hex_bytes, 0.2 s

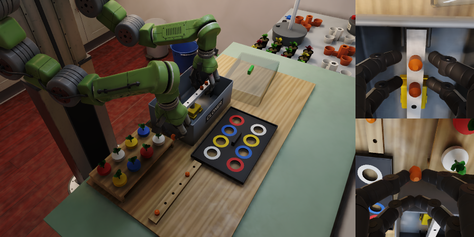R -27 636 578, 10 98 18, -89 0 46, 11, tips 18 -12 146, 18 15 146, -18 6 146, -18 -6 146. L 85 684 863, 0 100 0, 81 0 -58, 31, tips 18 23 147, 18 -23 147, -18 -23 147, -18 23 146. Base. Camera 774, -2 71 71, 100 3 0

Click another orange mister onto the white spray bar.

5BC8A77A681080287EFFD800800800800800800800800800800800800800800800800800800C17800800800800800800800800800800800800800800800
